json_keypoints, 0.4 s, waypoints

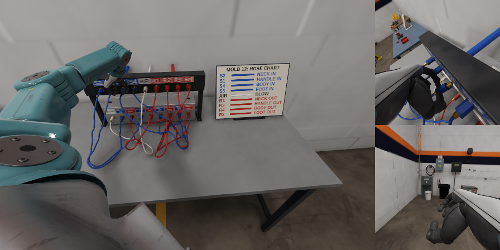R 395 -476 1066, 68 21 -71, 52 -81 26, 16, tips 17 25 106, 17 69 108, 6 43 74. L 385 730 1047, 32 -2 -95, 67 -71 24, 4, tips 18 -33 107, 24 -58 109, 6 -45 62. Base. Head 42 42. Camera 105 56 1449, 55 50 -67, 67 -74 0
{"right": {"points": [313.7, -501.3, 1150.2, 385.4, -461.1, 1060.9, 404.4, -490.6, 1070.2], "thumb": [17.2, 25.0, 106.2], "index": [17.0, 69.2, 107.8], "middle": [6.3, 43.4, 74.2]}, "left": {"points": [347.5, 732.5, 1161.1, 393.4, 722.0, 1050.1, 377.6, 738.7, 1044.5], "thumb": [17.9, -33.0, 106.9], "index": [24.5, -58.4, 108.7], "middle": [6.4, -44.9, 62.2]}, "base": [0.0, 0.0, 0.000], "head": [0.734, 0.734]}

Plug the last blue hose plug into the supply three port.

{"right": {"points": [313.7, -501.3, 1150.2, 385.5, -461.1, 1060.9, 404.4, -490.5, 1070.2], "thumb": [17.1, 24.2, 106.4], "index": [17.1, 69.8, 108.0], "middle": [6.3, 43.4, 74.3]}, "left": {"points": [351.3, 736.1, 1161.9, 396.0, 727.0, 1050.5, 382.6, 741.1, 1045.7], "thumb": [19.2, -45.4, 100.4], "index": [21.1, -46.0, 100.5], "middle": [6.4, -45.4, 61.4]}, "base": [0.1, -0.1, 0.000], "head": [0.733, 0.734]}
